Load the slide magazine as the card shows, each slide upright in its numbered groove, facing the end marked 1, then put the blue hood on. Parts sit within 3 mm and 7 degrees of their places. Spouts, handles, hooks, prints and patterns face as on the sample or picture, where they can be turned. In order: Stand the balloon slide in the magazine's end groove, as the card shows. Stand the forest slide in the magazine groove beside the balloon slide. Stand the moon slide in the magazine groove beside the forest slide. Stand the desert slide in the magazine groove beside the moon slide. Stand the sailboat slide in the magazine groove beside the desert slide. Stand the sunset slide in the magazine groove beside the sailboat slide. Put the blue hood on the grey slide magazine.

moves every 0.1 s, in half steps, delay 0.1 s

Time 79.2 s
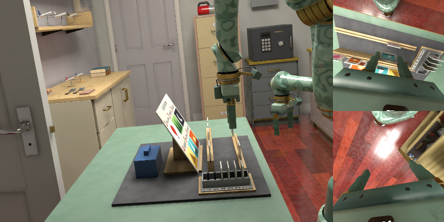C513 R615629651500600501430501429110e678576614 L540580523500600504491504401049e547462486

L457484404504500500500
L459488404504502500500
L461494404506502498500
L461502406508502498500
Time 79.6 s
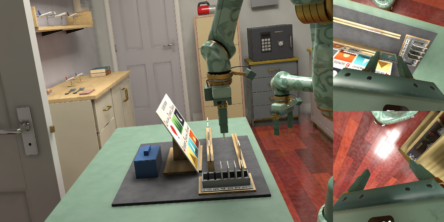C513 R615629651500600501430501429110e678576614 L531576502500600508491508401049e558458476

L463516410506502500500
L465532416504502500500
L475550440502500500500
L486560466502500500500
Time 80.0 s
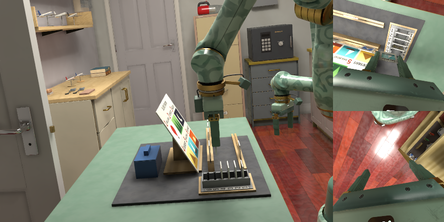C513 R615629651500600501430501429110e678576614 L523580483501599514490514401049e565468463

L494550486
L498532496
L502516500498500500500
hold
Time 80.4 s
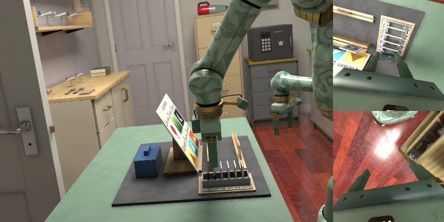C513 R615629651500600501430501429110e678576614 L521589479501599516490516402049e561477462

hold
hold
L500504500
L500510500
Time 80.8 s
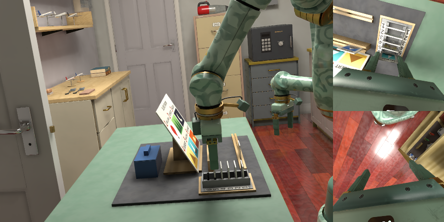C513 R615629651500600501430501429110e678576614 L521591479501599515491515402049e561477462

L500510498496500500500
L500508498492500500500
L502506500488500502500
L502506502484500502500
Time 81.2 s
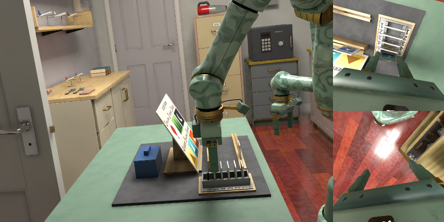C513 R615629651500600501430501429110e678576614 L521593479501599512490512401049e559478463

L500512502484500502500
L500518504488500502500
L500518502492500500500
L500516502496500500500
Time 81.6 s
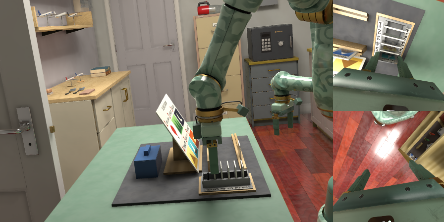C513 R615629651500600501430501429110e678576614 L521596479500600501490501400049e555478467

hold
hold
L500500500
hold
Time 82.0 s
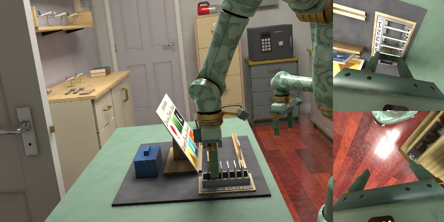C513 R615629651500600501430501429110e678576614 L521598479500600499490499400049e553479467

hold
hold
L502500500500500500508
hold
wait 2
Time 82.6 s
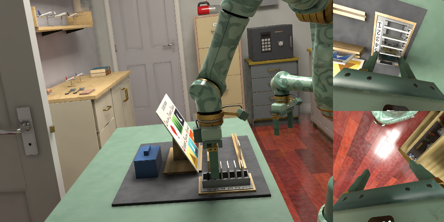C513 R615629651500600501430501429110e678576614 L521598479500600499490499400057e553479467

L500490500
L500474500
L500454502
L502436504
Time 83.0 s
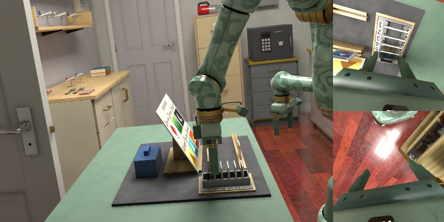C513 R615629651500600501430501429110e678576614 L521595479500600499490499400057e554477467

L502434524
L505452556
L507472584
L507480598
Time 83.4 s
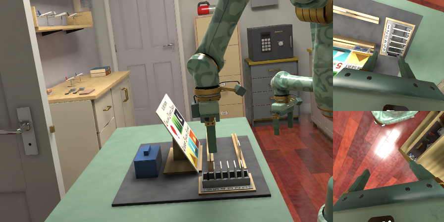C513 R615629651500600501430501429110e678576614 L522583488500600499490499400057e557468469

L507484606
L507486608
L509488608
L507490606e466524524
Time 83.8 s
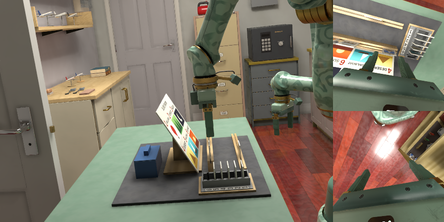C513 R615629651500600501430501429110e678576614 L523580507500600499490498401057e552467475

L507492608
L507494608
L505496608e456540544
L503500608502500502500e453514576
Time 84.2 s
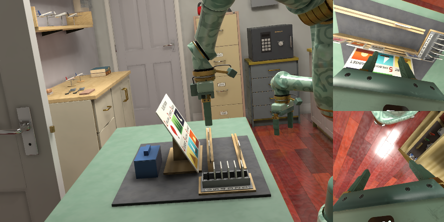C513 R615629651500600501430501429110e678576614 L524578533500600498490498400057e544475481

L505508604e455496598
L507514594
L507520568
L504524536
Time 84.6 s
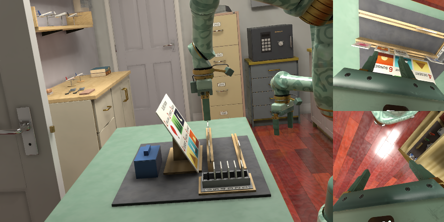C513 R615629651500600501430501429110e678576614 L526581554499600498490498401057e534476500

L500520514
hold
hold
hold
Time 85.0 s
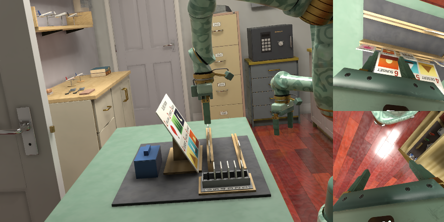C513 R615629651500600501430501429110e678576614 L526584557499600499490499400057e532477507

hold
L502506498
L502516500500500498500
L500524500
L500528500
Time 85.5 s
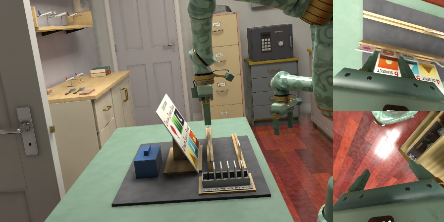C513 R615629651500600501430501429110e678576614 L526586557500600499490499401057e532478508

L500526500
L500520500
L500510500
hold
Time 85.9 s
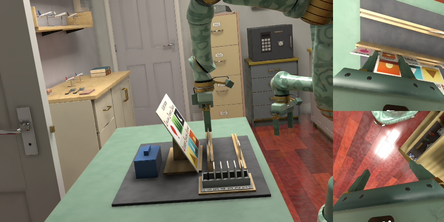C513 R615629651500600501430501429110e678576614 L526591557500600499490499401057e531481510

hold
L502500498500500500497
hold
L500500500500500500497
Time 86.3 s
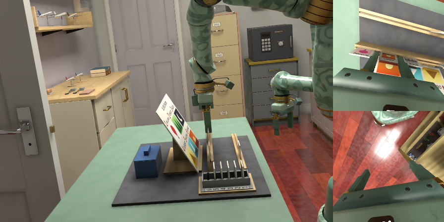C513 R615629651500600501430501429110e678576614 L526592557500600499490499401054e531481510

L500498500
L500498500500500500497
hold
L500500500500500500497
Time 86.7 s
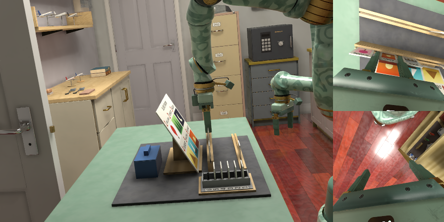C513 R615629651500600501430501429110e678576614 L526592557500600499490499401049e531481510

hold
L502496500
L502484500
L500470498
L492454496
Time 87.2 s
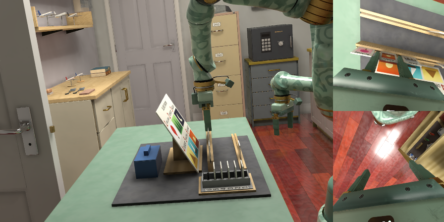C513 R615629651500600501430501429110e678576614 L526589557500600499490499401049e531480510

L484444490e516478454
L474450462502500500500
L465464432504500500500
L469478416504500500500
